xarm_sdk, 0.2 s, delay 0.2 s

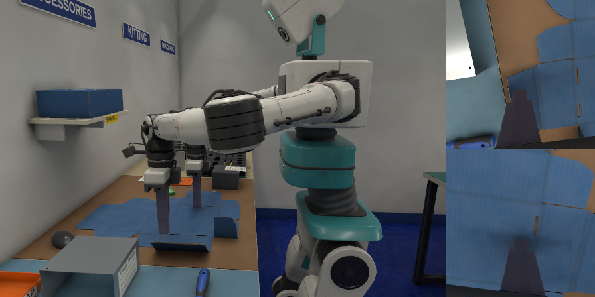R 415 -86 22, 0 0 -100, 0 -100 0, 0. L 447 231 82, 0 0 -100, 0 -100 0, 0. Base. Camera 243 946 449, 8 -97 -21, -100 -8 1
right.set_servo_cartesian([415.3, -86.1, 21.9, 179.9, 0.1, -0.2])
right.set_gripper_position(0)
left.set_servo_cartesian([447.2, 231.2, 82.4, 180.0, 0.2, -0.2])
left.set_gripper_position(0)
base.move(0.0, 0.0, 0.0)

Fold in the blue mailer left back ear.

right.set_servo_cartesian([485.5, -86.3, 25.6, 180.0, 0.1, -0.2])
left.set_servo_cartesian([508.4, 204.0, 54.4, 180.1, -0.1, -0.1])
left.set_gripper_position(1)
base.move(-0.1, 0.0, 0.0)
